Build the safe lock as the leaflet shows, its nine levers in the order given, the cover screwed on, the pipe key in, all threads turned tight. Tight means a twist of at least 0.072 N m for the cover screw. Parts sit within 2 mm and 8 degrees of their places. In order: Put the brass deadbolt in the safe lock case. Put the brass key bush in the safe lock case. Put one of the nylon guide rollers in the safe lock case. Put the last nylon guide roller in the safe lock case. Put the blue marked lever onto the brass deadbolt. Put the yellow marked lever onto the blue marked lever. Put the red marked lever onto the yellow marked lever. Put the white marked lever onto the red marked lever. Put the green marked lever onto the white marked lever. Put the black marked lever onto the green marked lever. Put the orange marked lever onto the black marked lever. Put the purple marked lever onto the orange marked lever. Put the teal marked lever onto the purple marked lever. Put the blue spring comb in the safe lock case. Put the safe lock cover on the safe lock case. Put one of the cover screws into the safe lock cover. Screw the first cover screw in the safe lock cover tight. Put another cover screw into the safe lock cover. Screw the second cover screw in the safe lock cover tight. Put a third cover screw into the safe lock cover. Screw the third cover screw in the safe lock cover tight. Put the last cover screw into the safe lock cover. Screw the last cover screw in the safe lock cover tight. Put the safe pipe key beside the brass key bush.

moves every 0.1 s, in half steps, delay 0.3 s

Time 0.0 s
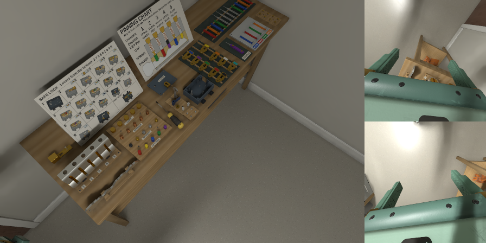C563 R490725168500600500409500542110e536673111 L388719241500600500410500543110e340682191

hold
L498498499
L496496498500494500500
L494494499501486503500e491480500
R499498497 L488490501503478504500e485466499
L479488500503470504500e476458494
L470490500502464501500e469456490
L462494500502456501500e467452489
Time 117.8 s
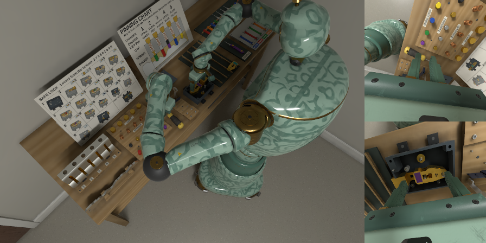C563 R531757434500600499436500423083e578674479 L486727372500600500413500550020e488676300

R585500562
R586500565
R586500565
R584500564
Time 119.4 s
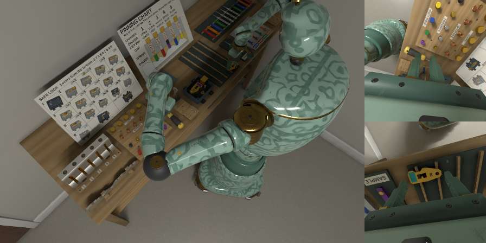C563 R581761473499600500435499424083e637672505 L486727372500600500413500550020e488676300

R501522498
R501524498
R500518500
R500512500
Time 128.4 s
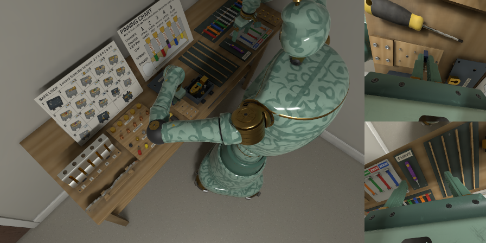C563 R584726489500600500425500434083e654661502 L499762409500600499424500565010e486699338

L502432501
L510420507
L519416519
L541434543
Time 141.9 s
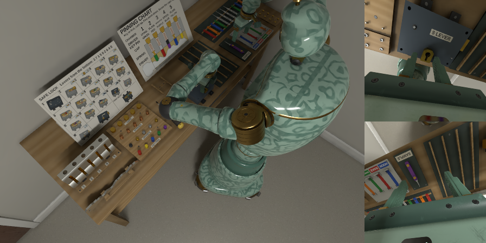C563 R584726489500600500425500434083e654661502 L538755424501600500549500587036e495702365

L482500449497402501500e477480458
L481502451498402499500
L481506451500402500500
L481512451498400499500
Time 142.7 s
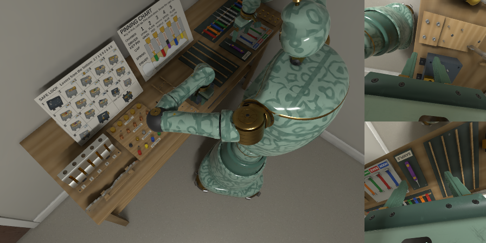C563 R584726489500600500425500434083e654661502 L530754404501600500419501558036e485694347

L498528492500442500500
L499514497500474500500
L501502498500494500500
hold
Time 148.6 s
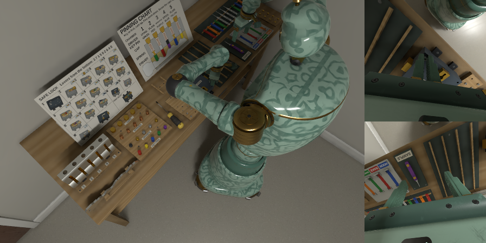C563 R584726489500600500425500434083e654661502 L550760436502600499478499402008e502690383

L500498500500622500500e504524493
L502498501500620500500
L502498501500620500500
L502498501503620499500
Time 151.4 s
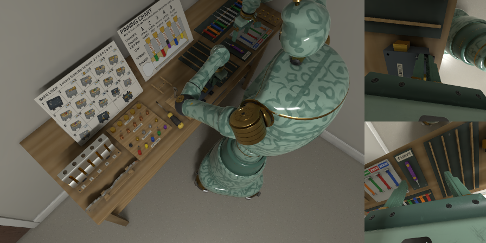C563 R584726489500600500425500434083e654661502 L550760436500600499567499426008e511715377

hold
L501500498502492501500
L501500498500450500500
L501500498500406500500e492490502
L500500500500386500500
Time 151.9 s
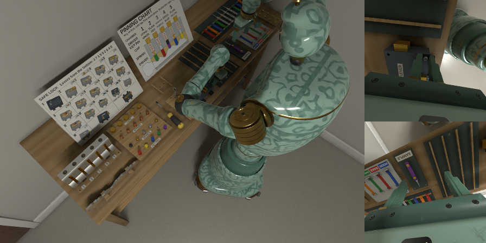C563 R584726489500600500425500434083e654661502 L550759436500600499567499426015e511715377

L500498500500382500500
L499498497500382500500
L501498498500382500500e492486502
L500500500500382500500
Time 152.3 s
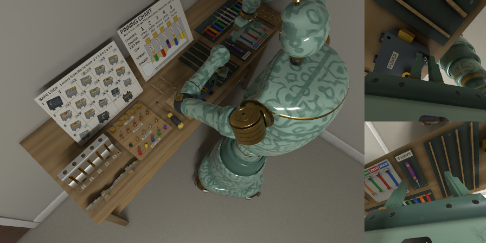C563 R584726489500600500425500434083e654661502 L550760436500600499593500464015e510713377

L500500500500382500500
L500498500500382500500
L501498498500380500500e493482505
L501498498500380500500
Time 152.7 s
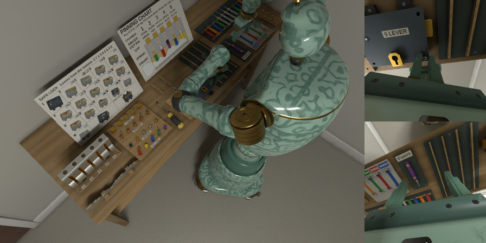C563 R584726489500600500425500434083e654661502 L550760436501600499582500557015e508709378

L501498498500380500500
L500500500498380499500e494484506
L500500500498380499500
L501498498500382500500
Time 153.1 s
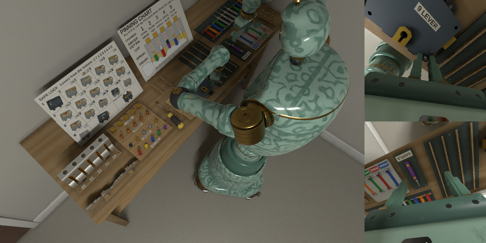C563 R584726489500600500425500434083e654661502 L550760436500600500509500600015e506705379

L501498498500382500500
L500498500498382499500e495484504
L500498500498380499500
L500500500500382500500
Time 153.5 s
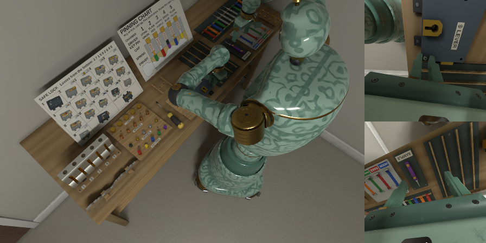C563 R584726489500600500425500434083e654661502 L550760436500600500428500570015e504701380

L501500498500380500500
L501498498500380500500e497482505
L501498498500380500500
L500498500500382500500
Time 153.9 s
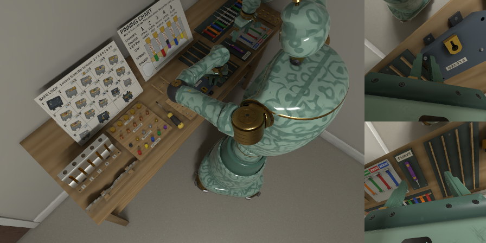C563 R584726489500600500425500434083e654661502 L550760436501600499401501490015e503697382

L500500500498388499500
L500500500498430499500
L501500498500474500500
hold
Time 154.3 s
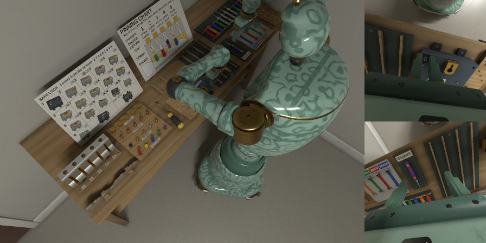C563 R584726489500600500425500434083e654661502 L550760436500600500444500417015e503692383

hold
L500498500500502500485
hold
hold
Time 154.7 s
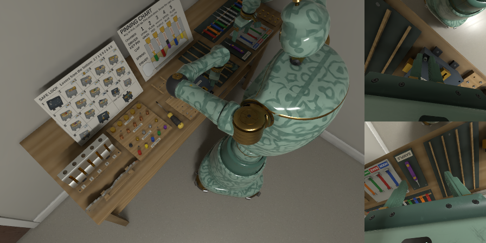C563 R584726489500600500425500434083e654661502 L550760436500600499474499404015e502690384

hold
hold
hold
hold
hold
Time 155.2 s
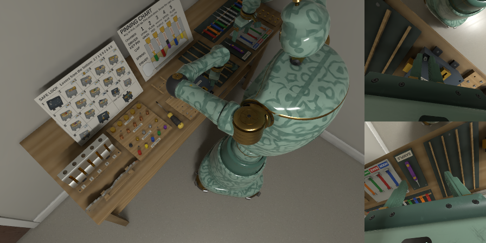C563 R584726489500600500425500434083e654661502 L550760436501600499473499404015e502690384

L500500500500508500500e500510496
L500500500500548500500
L500500500502594501500
L500500500503616499500
L500500500500618500500
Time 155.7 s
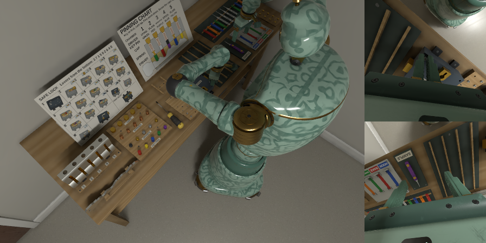C563 R584726489500600500425500434083e654661502 L550760436500600499471499404008e503691383

L500500500500620500500e504526493
L500500500500620500500
L500500500500622500500
L502500501500622500500
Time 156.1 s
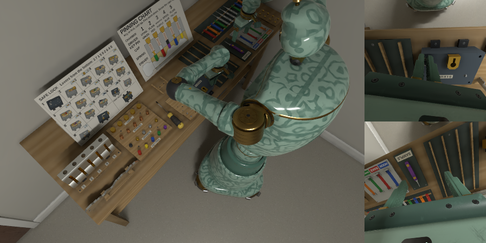C563 R584726489500600500425500434083e654661502 L550760436500600500412500452008e503694382

L502500501500620500500e507524492
L502500501501620498500
L502500501501620498500
L502500501503618499500
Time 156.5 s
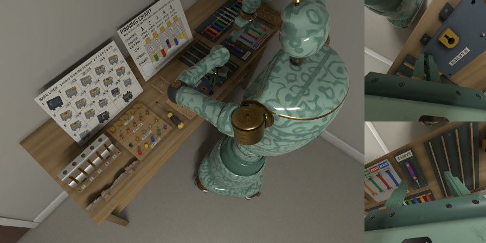C563 R584726489500600500425500434083e654661502 L550760436500600499407501538008e504699381

L503500499502620501500e508522493
L503500499500622500500
L503500499500620500500
L503500499501620498500e508522493
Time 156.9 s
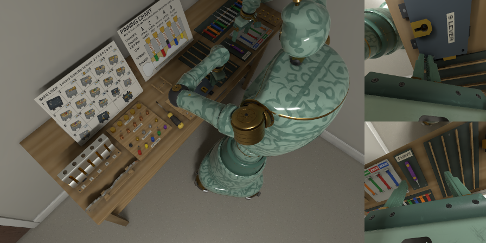C563 R584726489500600500425500434083e654661502 L550760436501600499470501595008e505703380

L503500499501622498500
L503500499500622500500
L503500499500622500500e510522494
L503500499500620500500
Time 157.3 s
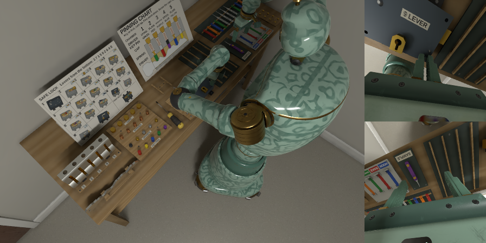C563 R584726489500600500425500434083e654661502 L550760436500600499555501583008e507707379

L501500498501618498500
L501500498501618498500e511520492
L501500498500620500500
L501500498500614500500
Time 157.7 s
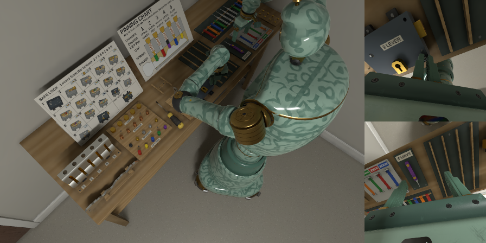C563 R584726489500600500425500434083e654661502 L550760436500600499600500509008e509711378

L501500498500572500500
hold
L501500498500504500500
hold
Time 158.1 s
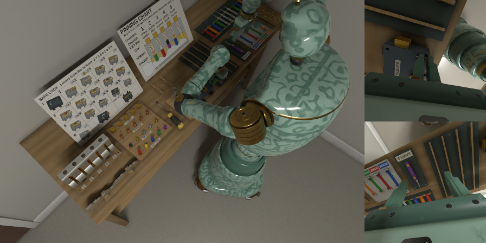C563 R584726489500600500425500434083e654661502 L550760436500600500572500430008e511715377

hold
L501500498500500500510
L501500498500500500508
L500498500500492500500
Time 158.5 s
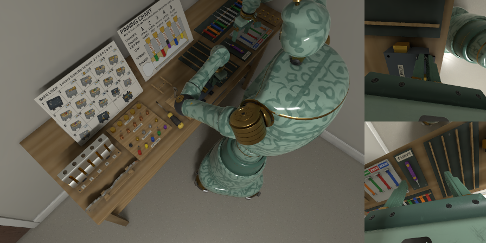C563 R584726489500600500425500434083e654661502 L550760436500600500563500422008e511715376

L500498500500450500500e499496502
L500498500500406500500
L500498500500384500500
L500498500500378500500e488484505
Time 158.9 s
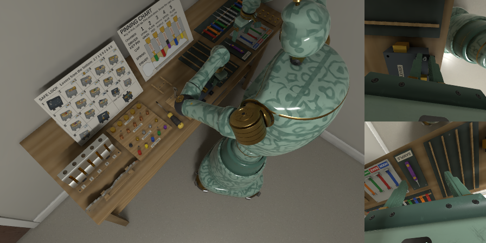C563 R584726489500600500425500434083e654661502 L550760436500600500564500424016e511715376

L500500500500378500500
L501500498500380500500
L501498498500382500500
L501498498500380500500e492484502
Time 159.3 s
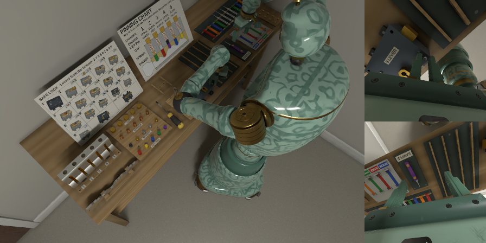C563 R584726489500600500425500434083e654661502 L550760436500600500600500490016e509712377

L500498500500378500500
L500500500500380500500
L500498500500380500500
L501498498500380500500e494484503
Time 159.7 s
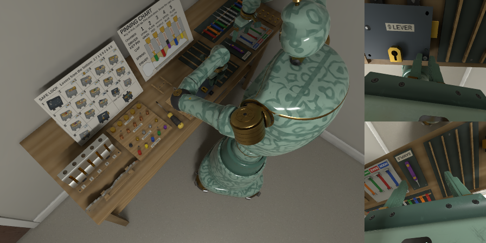C563 R584726489500600500425500434083e654661502 L550760436500600500570500571016e507708378

L501498498501382498500
L501500498501380498500
L500498500498378499500
L500498500498378499500e496482507
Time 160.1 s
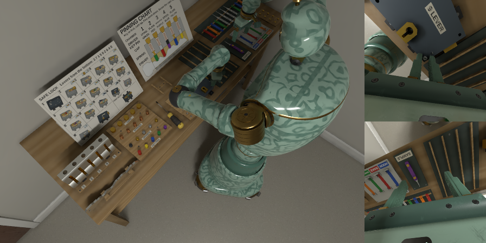C563 R584726489500600500425500434083e654661502 L550759436500600500489500599016e505704380

L500498500500378500500
L501500498500380500500
L501498498500380500500
L501498498498380499500e497482505
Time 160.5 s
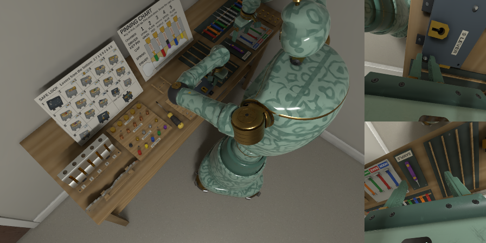C563 R584726489500600500425500434083e654661502 L550759436500600500416500554016e504700381

L500498500500378500500
L500500500500378500500
L500500500500380500500
L501500498501386498500e496486503
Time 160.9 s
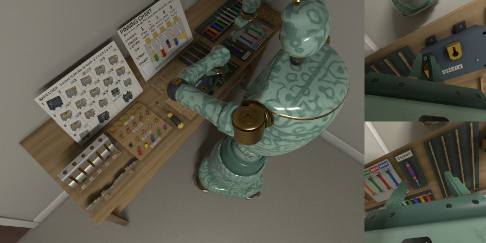C563 R584726489500600500425500434083e654660502 L550759436500600499405500469016e503695382

L501500498501428498500
L499500497500474500500
hold
L500498500500500500500
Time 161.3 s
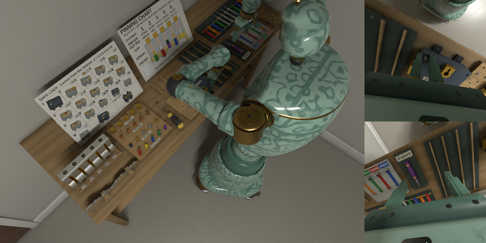C563 R584726489500600500425500434083e654661502 L550760436500600500462500407016e503691383

hold
L500500500500500500485
hold
hold
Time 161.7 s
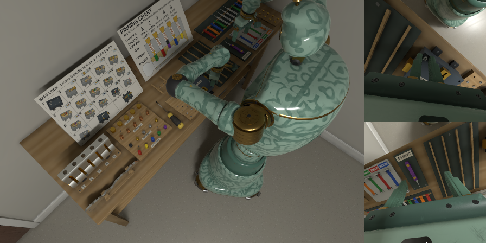C563 R584726489500600500425500434083e654661502 L550760436500600500474500404016e502691383

hold
L501500498500508500500
L501500498500550500500
L500500500500594500500
L500500500500616500500
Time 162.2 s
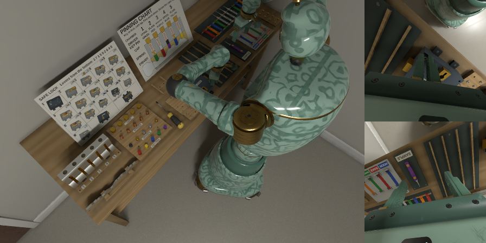C563 R584726489500600500425500434083e654661502 L550760436500600500473500404008e502691383

L500502500500620500500e504526493
L502502501500620500500
L502502501500620500500
L502502501500620500500
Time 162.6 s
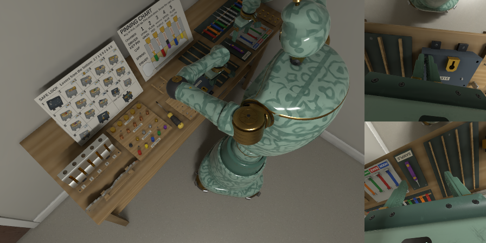C563 R584726489500600500425500434083e654661502 L550760436500600499418500442008e503693383

L502502501501620498500e505526491
L502502501501620498500
L502502501503622499500
L502502501502622501500e508524493
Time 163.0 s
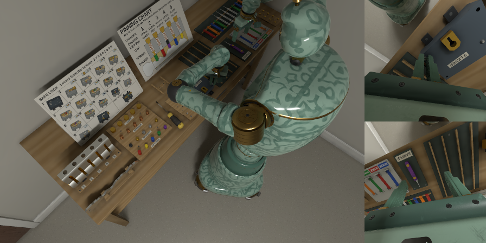C563 R584726489500600500425500434083e654661502 L550760436500600499403500526008e503697382

L502502501502620501500
L502502501500620500500
L503502499500618500500e507522495
L503502499500620500500
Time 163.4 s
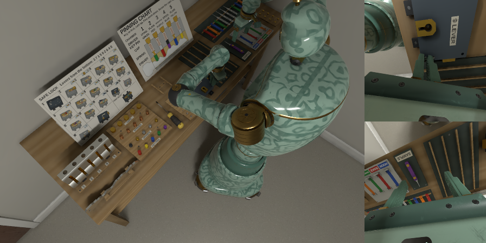C563 R584726489500600500425500434083e654661502 L550760436500600499460501592008e505702380

L503502499501622498500
L503502499501622498500e511524492
L503502499500620500500
L503502499500620500500
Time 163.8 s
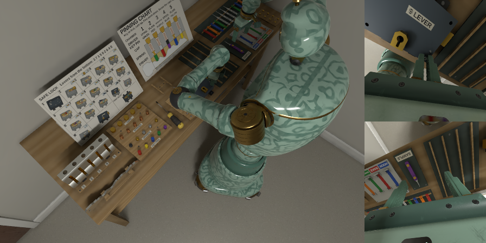C563 R584726489500600500425500434083e654661502 L550760436500600499545501589008e506706379

L503502499501620498500
L503502499501622498500e513524493
L503502499500620500500
L503502499500620500500
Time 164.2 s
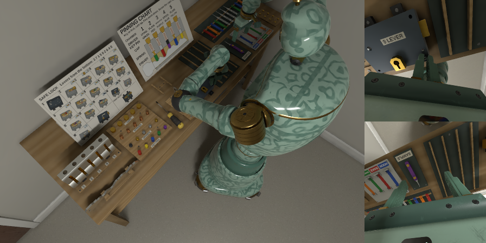C563 R584726489500600500425500434083e654661502 L550760436500600499598500521008e508709378

L502502501500612500500e513522493
L502502501501570498500
L500502500501526498500
hold
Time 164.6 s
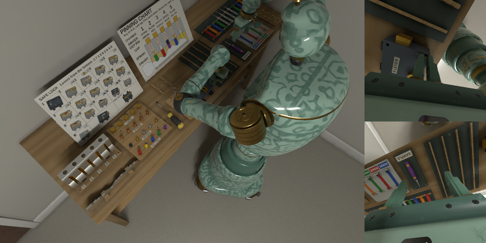C563 R584726489500600500425500434083e654661502 L550760436500600499578500438008e510713377

hold
L500500500500498500510
L502500501500490500508
L503498499500450500500
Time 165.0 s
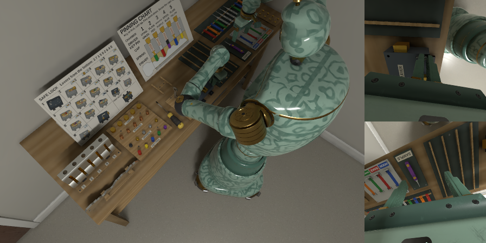C563 R584726489500600500425500434083e654661502 L550760436500600500563500422008e511715376

L501498498500406500500
L498498499500384500500
L500500500500382500500e491484504
L500498500500378500500
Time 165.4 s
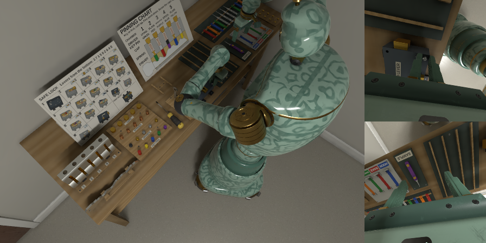C563 R584726489500600500425500434083e654661502 L550760436500600500580500441016e511714377

L501498498500380500500
L501498498500380500500e493484505
L501500498500378500500
L500498500500378500500
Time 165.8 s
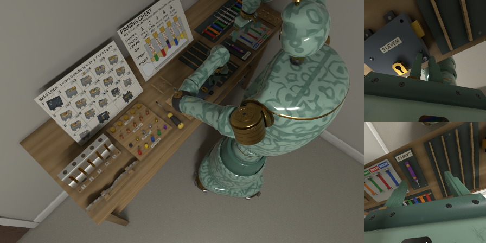C563 R584726489500600500425500434083e654661502 L550760436500600500597500524016e508710378

L500498500500380500500
L500498500500382500500e494484506
L501500498498380499500
L501500498498380499500
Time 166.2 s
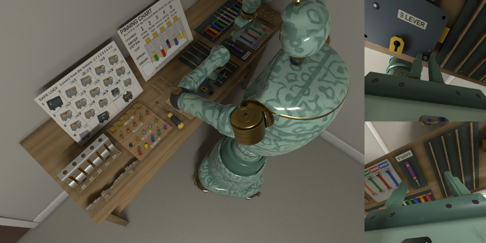C563 R584726489500600500425500434083e654661502 L550759436500600500543500590016e506706379

L500498500500378500500
L500498500500380500500e495484504
L501498498500382500500
L501500498500380500500
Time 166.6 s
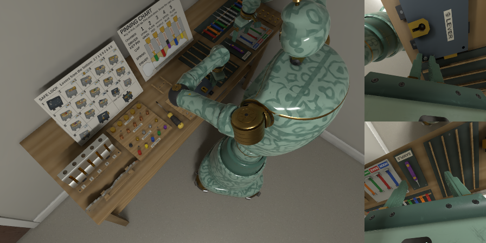C563 R584726489500600500425500434083e654661502 L550760436500600499456501590016e505702380

L501498498500378500500
L500498500500380500500e495484504
L500498500500380500500
L500500500501380498500
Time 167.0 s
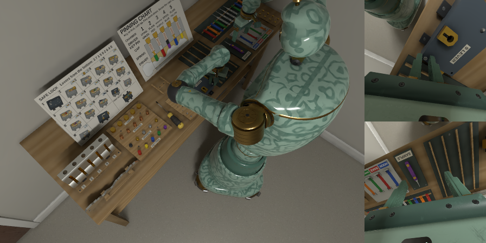C563 R584726489500600500425500434083e654661502 L550760436500600500403500523016e504698381

L500500500501380498500
L501500498500378500500e498482504
L501500498500388500500
L501500498500428500500
